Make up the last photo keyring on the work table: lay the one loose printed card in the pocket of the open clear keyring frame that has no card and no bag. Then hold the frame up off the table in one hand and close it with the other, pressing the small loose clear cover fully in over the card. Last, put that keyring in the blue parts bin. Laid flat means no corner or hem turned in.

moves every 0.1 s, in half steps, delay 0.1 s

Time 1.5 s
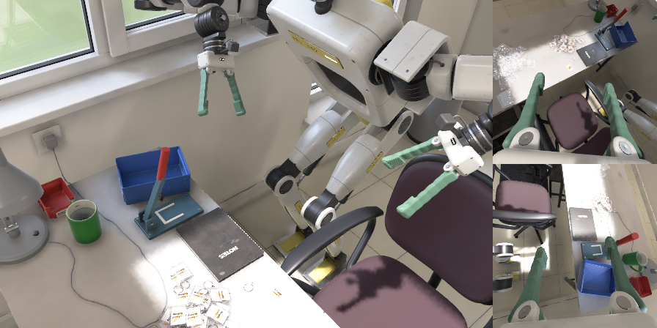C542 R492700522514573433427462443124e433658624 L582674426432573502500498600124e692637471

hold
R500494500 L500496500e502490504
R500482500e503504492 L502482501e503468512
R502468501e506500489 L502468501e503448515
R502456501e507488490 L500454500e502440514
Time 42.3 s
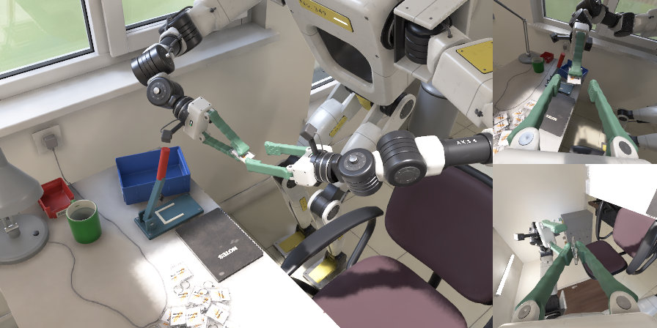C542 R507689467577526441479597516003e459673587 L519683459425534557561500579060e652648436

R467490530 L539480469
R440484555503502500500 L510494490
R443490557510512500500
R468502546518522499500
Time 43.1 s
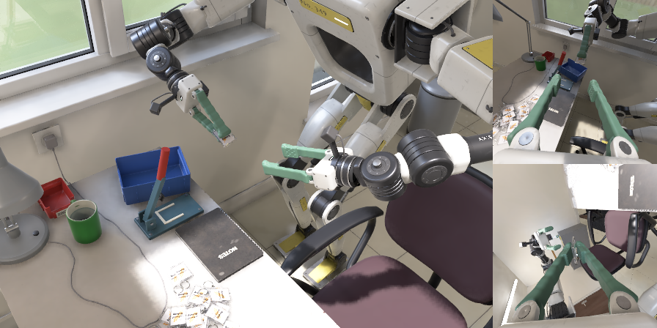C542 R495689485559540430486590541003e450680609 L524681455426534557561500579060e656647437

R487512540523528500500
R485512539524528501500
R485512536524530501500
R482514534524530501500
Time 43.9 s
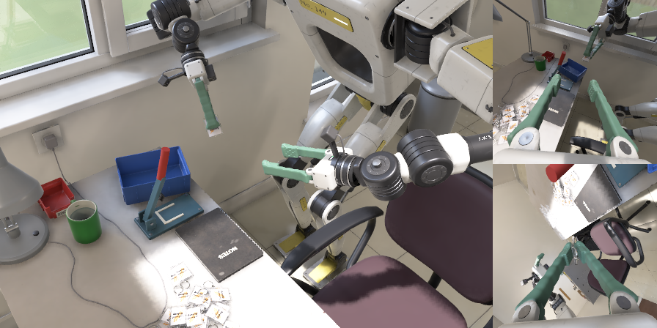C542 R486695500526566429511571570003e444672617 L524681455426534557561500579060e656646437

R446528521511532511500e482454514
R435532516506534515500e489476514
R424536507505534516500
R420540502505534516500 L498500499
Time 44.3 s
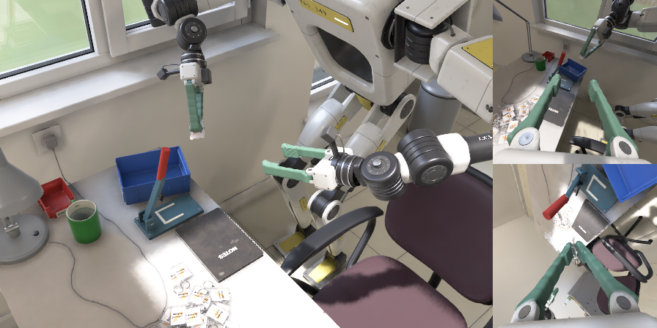C542 R472702503502572430522568570003e441667620 L524681455426534557561500579060e656647437

R423544502505534516500
R427548507507534518500
R429558516507534513500
R431570525511534506500
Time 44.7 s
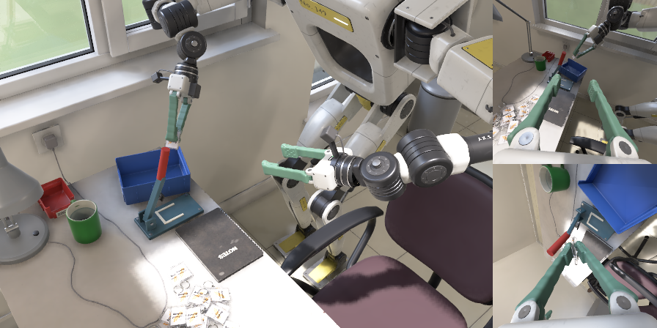C542 R455713505477574436532567567003e442669619 L524681454426534557561500579060e656647437

R436580534512534501500e502506501
R443584542511534499500e498496503
R446584547512534497500e500506503
R454580548512530497500
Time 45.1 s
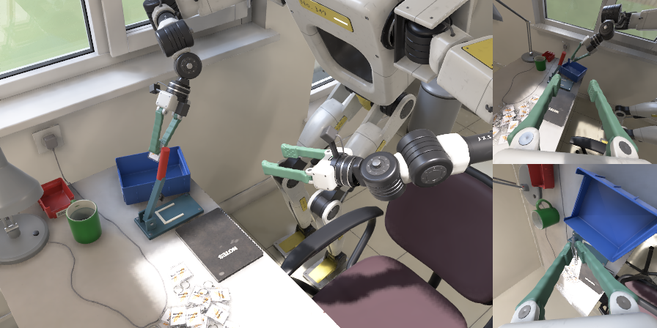C542 R442730513463579451549561562003e442670619 L524681454426534557561500579060e656647437

R474550531507518498500
R491518511
R500500500502502501500
R501498498
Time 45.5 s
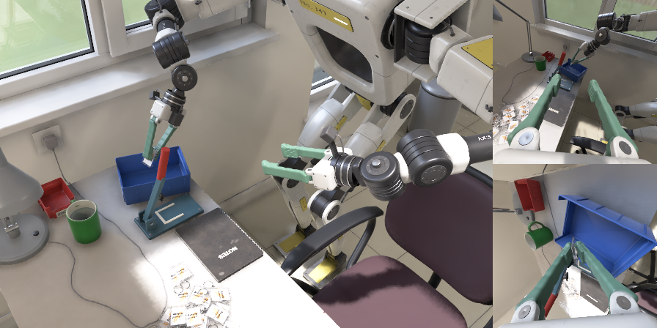C542 R439737517460581456555559559003e443673619 L524681455426534557561500579060e656647437

hold
hold
R497526498
R495552494
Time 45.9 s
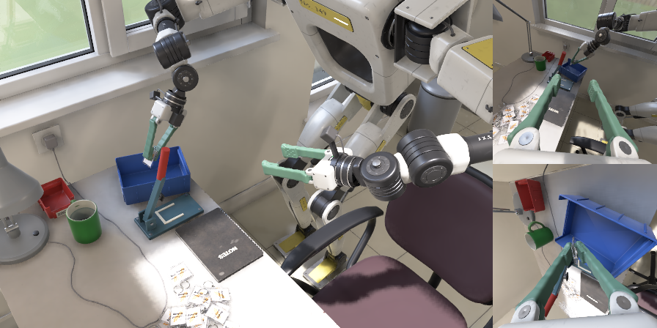C542 R438739517460581457555559560003e444673619 L524681455426534557561500579060e656646437

R493562492
R493560492
R494558495
R495552496
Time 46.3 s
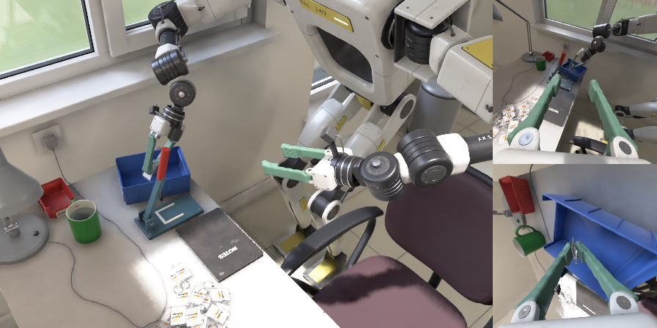C542 R437752515460581457555559560003e446680620 L523681454426534557561500579060e656647437

R497538498
R500524500
R500510500
hold
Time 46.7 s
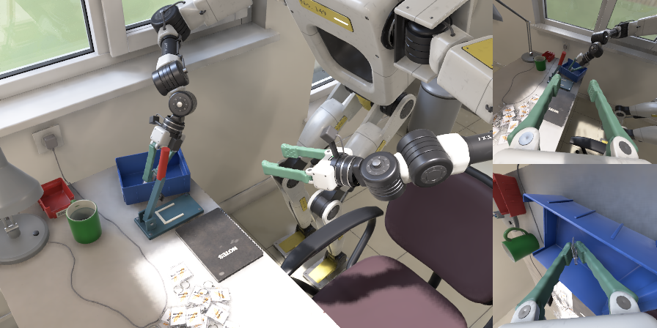C542 R437758515460581457554559560003e447682622 L524681454426534557561500579060e656647437

hold
R500500500500500500517
hold
hold
hold
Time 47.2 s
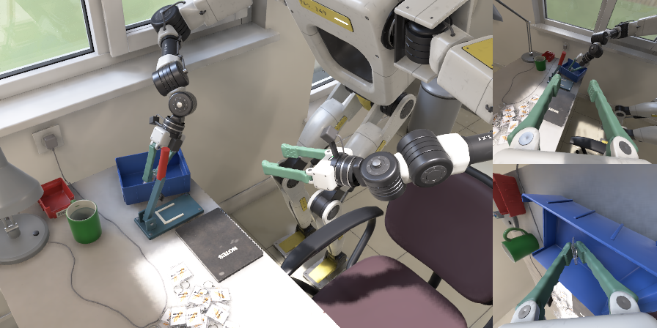C542 R437758515460581457554559560013e447683622 L524681454426534557561500579060e656647437

hold
hold
R502498501
R510482510e494490505
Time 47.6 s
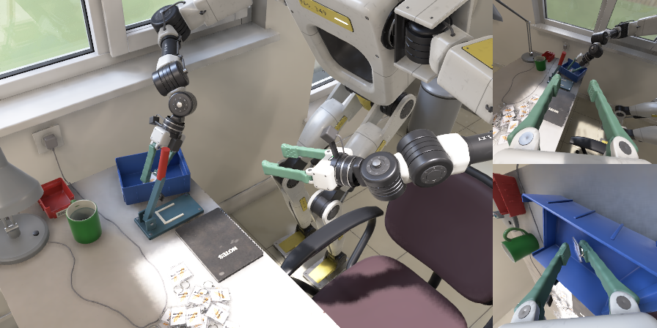C542 R437758515460581457554559560020e447682622 L524681454426534557561500579060e656647437

R517466518
R518454519
R515448517
R510434513
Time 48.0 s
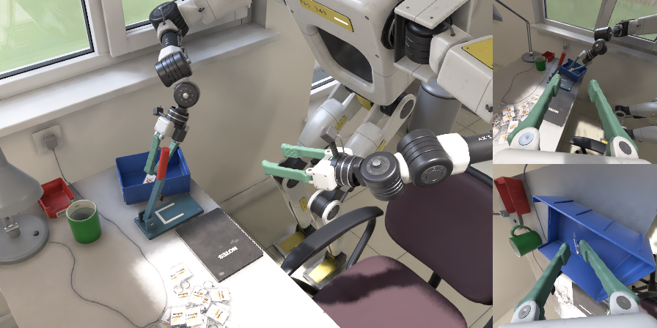C542 R440749519460580456554560559020e445680623 L524681455426534557561500579060e656647437

R507422508501500498500e485456483
R505416504e478430476
R504420505e478416473
R502450504e486442482
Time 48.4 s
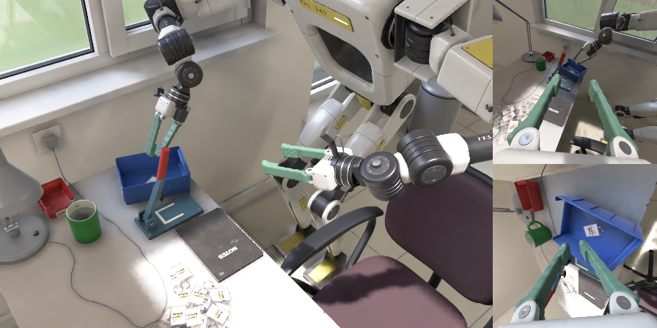C542 R442732521460580456554559559020e441667620 L524681454426534557561500579060e656647437

hold
hold
R498500499
hold
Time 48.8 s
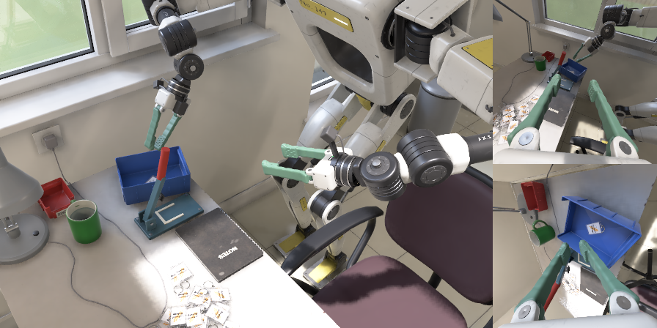C542 R442730521460581457555559560020e441664619 L523681454426534557561500579060e656647437

hold
R501500498
R501500498
hold
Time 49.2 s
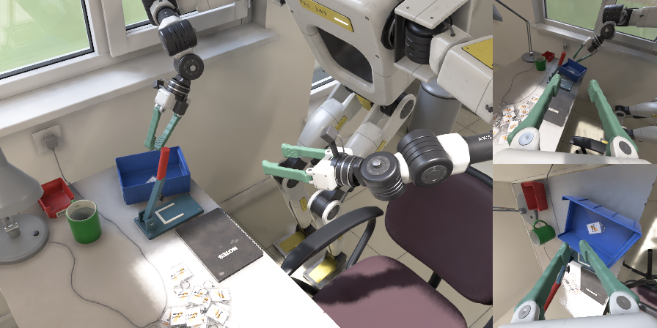C542 R442729520460581457555559560020e441664619 L524681454426534557561500579060e656647437

hold
hold
hold
hold
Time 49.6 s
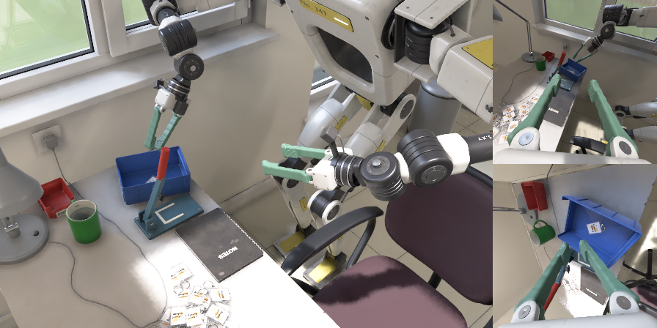C542 R442729520460581457555559560020e441664619 L524681454426534557561500579060e656647437

hold
hold
hold
hold
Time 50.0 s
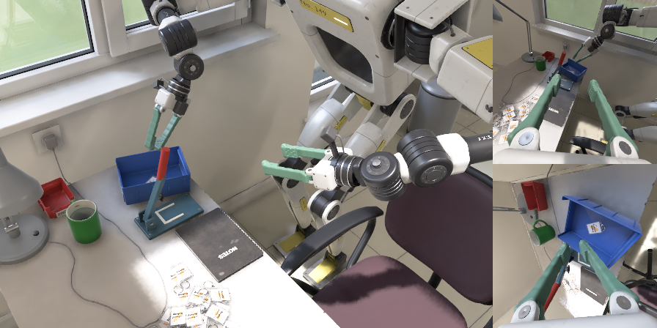C542 R442729520460581457555559560020e441664619 L524681454426534557561500579060e656647437

done
